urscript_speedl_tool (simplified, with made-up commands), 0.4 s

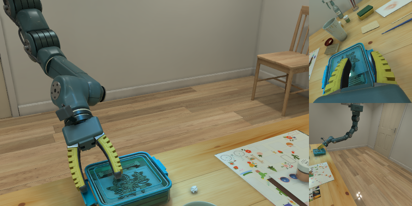R -109 394 507, 41 55 -73, -91 20 -36, 57. Base. Camera 448, 0 40 92, 100 0 0

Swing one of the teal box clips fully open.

speedl(in_tool([0.061, -0.040, -0.035, -0.14, 0.00, -0.22]), a=5)
rq_move(156)
set_base([0.000, 0.000, 0.000])
